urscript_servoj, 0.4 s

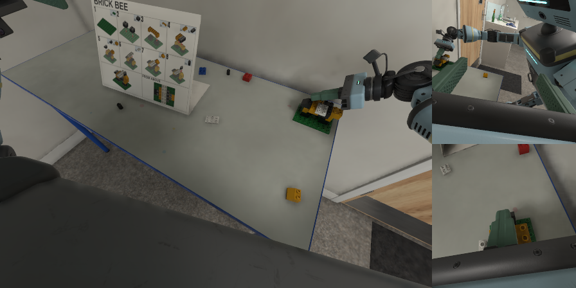R joints 106 37 -73 59 -55 61 -69, 696 -191 88, 22 79 -57, 96 -27 0, 0. L joints 65 52 16 105 -33 95 -36, 377 323 370, -13 -99 -7, -99 13 0, 110. Torso joints 315. Base. Camera 210 18 451, 52 14 -84, 26 -97 0
servoj([1.8494, 0.6505, -1.2706, 1.0240, -0.9597, 1.0616, -1.2074]) # right
rq_move(255) # right
servoj([1.1403, 0.9047, 0.2789, 1.8400, -0.5683, 1.6594, -0.6306]) # left
rq_move(0) # left
set_torso([0.315])
set_base([0.000, 0.000, 0.0000])

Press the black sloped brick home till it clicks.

servoj([1.8453, 0.6462, -1.2696, 1.0188, -0.9608, 1.0591, -1.2118]) # right
set_base([0.000, 0.000, 0.0003])
